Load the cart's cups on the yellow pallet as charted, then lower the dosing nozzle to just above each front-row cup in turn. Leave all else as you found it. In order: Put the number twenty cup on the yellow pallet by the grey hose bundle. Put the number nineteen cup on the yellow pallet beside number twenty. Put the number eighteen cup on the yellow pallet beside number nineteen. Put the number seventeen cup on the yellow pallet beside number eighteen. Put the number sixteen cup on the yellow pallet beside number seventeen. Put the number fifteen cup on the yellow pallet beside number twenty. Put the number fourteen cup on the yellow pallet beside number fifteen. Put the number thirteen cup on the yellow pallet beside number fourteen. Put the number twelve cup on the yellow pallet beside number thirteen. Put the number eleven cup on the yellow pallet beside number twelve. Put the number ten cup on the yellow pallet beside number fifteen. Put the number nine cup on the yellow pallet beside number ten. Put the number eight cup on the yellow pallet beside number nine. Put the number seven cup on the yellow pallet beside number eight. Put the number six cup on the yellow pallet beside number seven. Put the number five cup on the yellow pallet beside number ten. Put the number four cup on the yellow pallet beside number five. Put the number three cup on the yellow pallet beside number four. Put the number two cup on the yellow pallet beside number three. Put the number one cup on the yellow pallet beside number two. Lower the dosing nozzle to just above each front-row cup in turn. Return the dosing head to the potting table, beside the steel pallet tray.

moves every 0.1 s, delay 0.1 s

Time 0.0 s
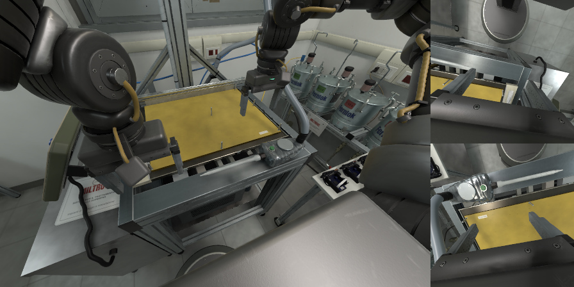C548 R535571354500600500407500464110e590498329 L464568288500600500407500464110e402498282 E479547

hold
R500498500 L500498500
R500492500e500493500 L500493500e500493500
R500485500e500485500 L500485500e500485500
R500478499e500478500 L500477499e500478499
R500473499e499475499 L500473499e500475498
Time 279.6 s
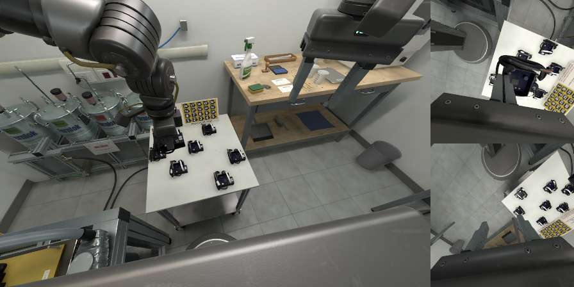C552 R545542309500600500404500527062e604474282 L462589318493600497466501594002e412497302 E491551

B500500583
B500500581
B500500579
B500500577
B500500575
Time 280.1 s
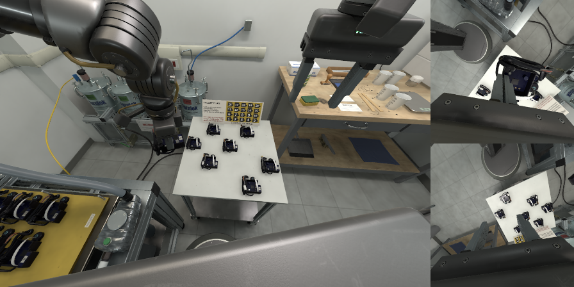C552 R545542309500600500404501527062e604474282 L462589318493600497466501594002e412497302 E491551

B500500572
B500500568
B500500566
B500500562
B500500560
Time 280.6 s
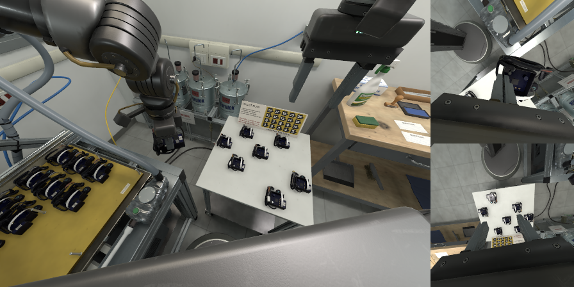C552 R545542309500600500404501527062e604474282 L462589318493600497466501594002e412497302 E491551

B500500555
B500500551
L501499500 B500500547
R501500500 B500500542
B500500538
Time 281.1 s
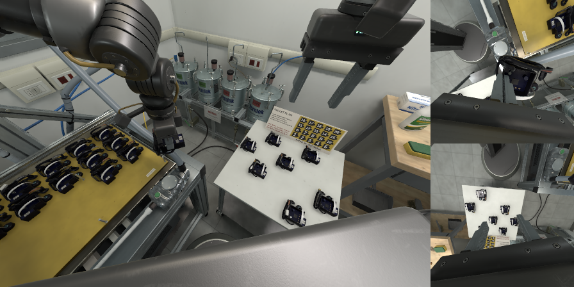C552 R545542309500600500404501527062e604474282 L463589319493600497466501594002e412497302 E491551

R501500499 B500500533
B500500529
L501500500 B500500525
B500500519
R501500500 B500500514
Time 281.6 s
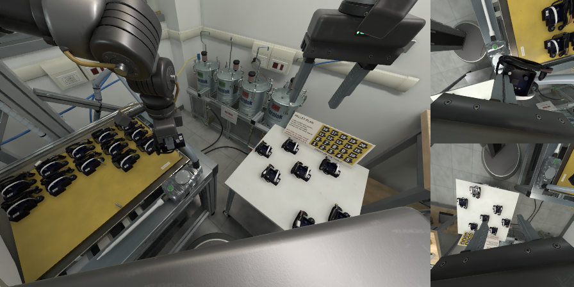C552 R545542309500600500404500527062e604474282 L463589319493600497466500594002e412497302 E491551

B500500509
hold
hold
hold
L493493494500505500500
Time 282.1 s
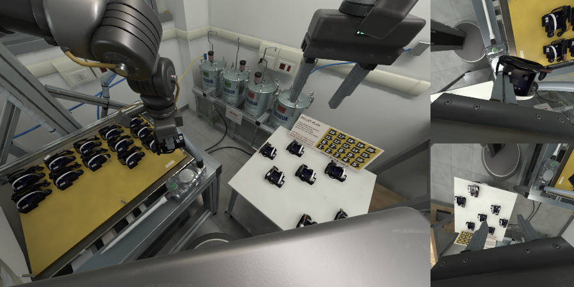C552 R545542309500600500404500527062e605474282 L463589319493600497466500594002e413497302 E491551

L484486487500510500500
L470481480500516500500
L459480476500519500500
L456486480500518500500
L460494487500515501500e465495477
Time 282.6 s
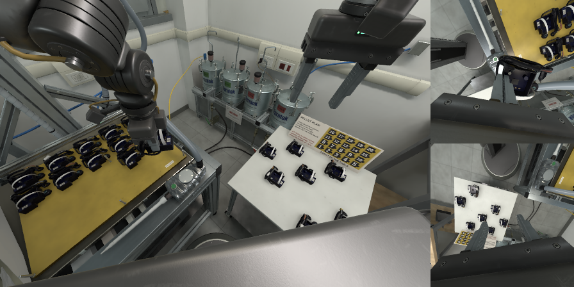C552 R545542309500600500404500527062e604474282 L452582312492600499486500599002e401492294 E490551

L466501493500514501500e472500482
L468506497500514501500e473504486
L460514501500517501500e468510486
L448522504500519500500e463512481
L440529505500519500500e459519480
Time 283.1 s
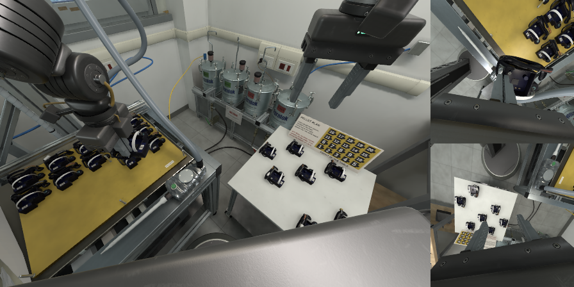C552 R545542309500600500404500528062e604474282 L433583308492600501513500599002e384493285 E491551

L437531506501518500500e457527480
L438532508501517501500e457533480
L439532509501517501500e460534478
L439532508501518501500e464533476
L440531508501518501500e466536476
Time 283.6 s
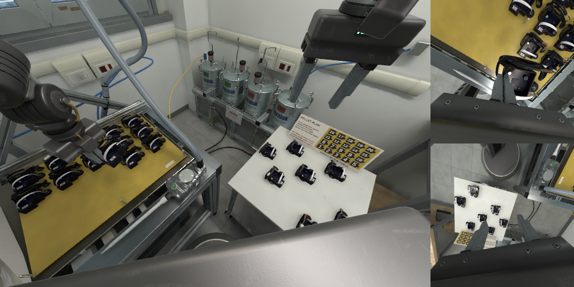C552 R545542309500600500404500527062e605474282 L403599312493600503543500590002e363507275 E491551

L444530507501517501500
L450529506501516501500
L462528505501512501500
L475529504501507501500
L485540503
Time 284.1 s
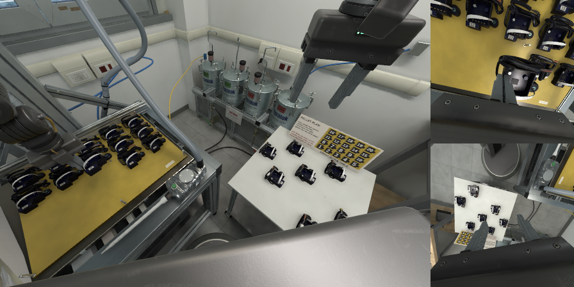C552 R545542309500600500404500527062e605474282 L377614315494600505567500574002e350523265 E491551

L491551503e494540507
L495553501500500500500e493545505
L498545500e496536504
R499500500 L500532500e499524504
L501520500e500514503
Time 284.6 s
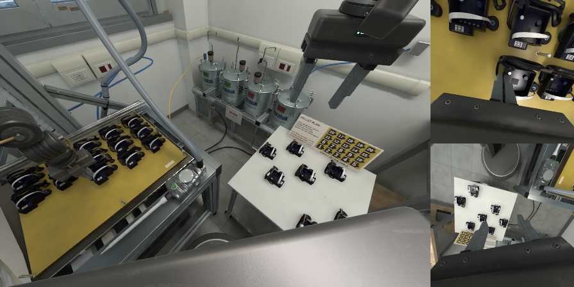C552 R545542309500600500404500527062e605474282 L372637316494600505569500573002e348540267 E490551

L501509500e500505501
hold
hold
hold
L499500500
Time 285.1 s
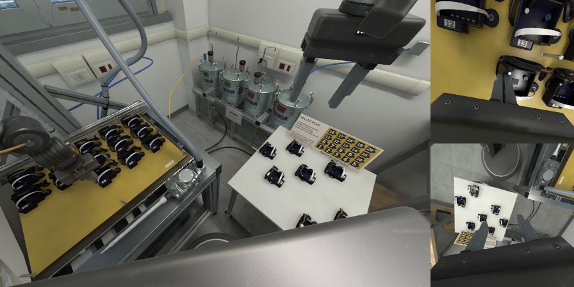C552 R545542309500600500404500527062e604474282 L372642316494600506569500573002e347543268 E490551

hold
hold
hold
L500501500500500500514
L500501500500500500512
hold
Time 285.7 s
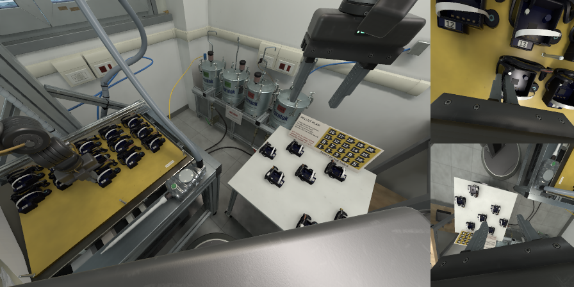C552 R545542309500600500404500527062e604474282 L372642316494600506569500573013e347543268 E491551

hold
L501499500
L501491501
L501480501
L501463501
L502449500
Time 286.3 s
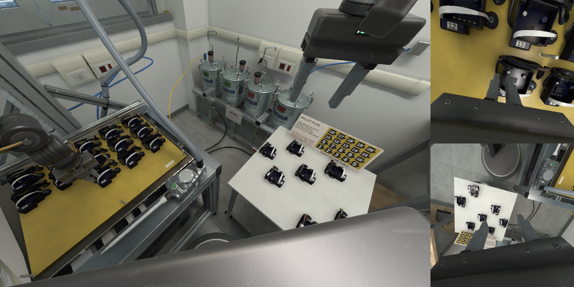C552 R545542309500600500404500527062e604474282 L372639316494600506569500573014e347541267 E491551

L511445501500499500500
L523449502500497500500e510467506
L542463505500495500500e520463522
L557476507499492500500e529468536
L567483507499491500500e535475544
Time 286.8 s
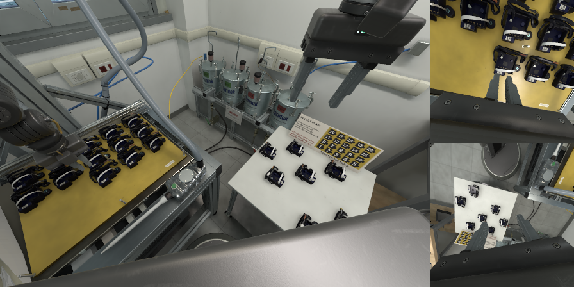C552 R545541309501600500404501528062e605474283 L381615318494600507566499575014e351527268 E491551

L570484506499491500500e542472544
L569483504500491500500e548468541
L569480502500490499500e551470537
L567478501500489499500e551475532
L568476501499489499500e553477529
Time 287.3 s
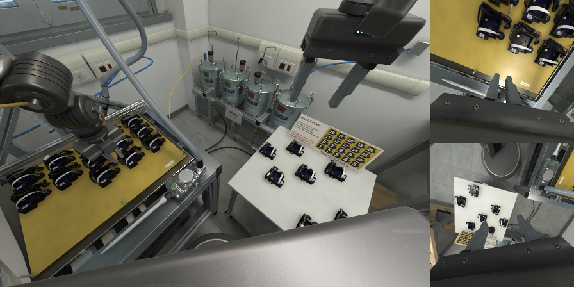C552 R545542309501600500404501528062e604474282 L415606320492600505553500585014e372512288 E491551

L568476501499490499500e556478525
L568476502500491499500
L564478501500491500500
L559480500500491500500
L546484500500493499500
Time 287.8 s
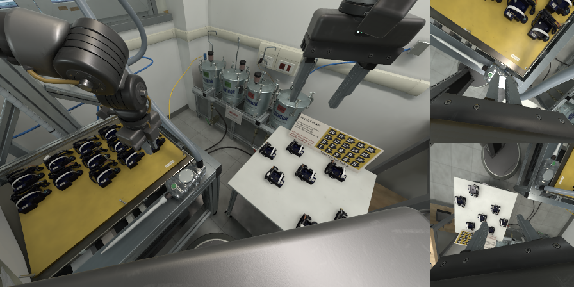C552 R545542309500600500404501527062e604474282 L448594320491600504537500593014e400501300 E491551

L532488500500495499500
L517494501
L506498501
hold
hold
